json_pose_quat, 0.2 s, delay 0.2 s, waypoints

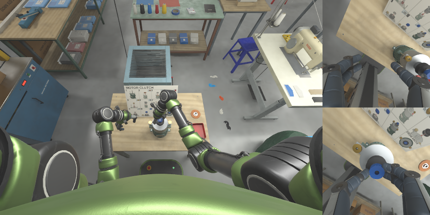R 428 10 987, 0 0 -100, 72 -70 0, 26, tips 0 -22 145, 12 21 146, -12 21 146. L 376 213 1039, 0 0 -100, 50 -87 0, 66, tips 0 42 145, 12 -41 147, -12 -41 147. Base. Head 0 63. Camera 96 1 1824, 45 0 -89, 0 -100 0
{"right": {"position": [0.428, 0.010, 0.987], "rotation": [0.001, 0.922, 0.388, 0.001], "gripper": 0.026, "thumb": [0.000, -0.022, 0.145], "index": [0.012, 0.021, 0.146], "middle": [-0.012, 0.021, 0.146]}, "left": {"position": [0.376, 0.213, 1.039], "rotation": [0.000, 0.966, 0.259, 0.000], "gripper": 0.066, "thumb": [0.000, 0.042, 0.145], "index": [0.012, -0.041, 0.147], "middle": [-0.012, -0.041, 0.147]}, "base": [0.000, 0.000, 0.000], "head": [0.000, 1.098]}

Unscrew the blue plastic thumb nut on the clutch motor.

{"right": {"position": [0.428, 0.010, 0.988], "rotation": [0.001, 0.999, -0.051, 0.001], "gripper": 0.034, "thumb": [0.000, -0.025, 0.145], "index": [0.012, 0.025, 0.146], "middle": [-0.012, 0.025, 0.146]}, "left": {"position": [0.377, 0.212, 1.039], "rotation": [-0.001, 0.966, 0.257, 0.003], "thumb": [0.000, 0.042, 0.146]}}
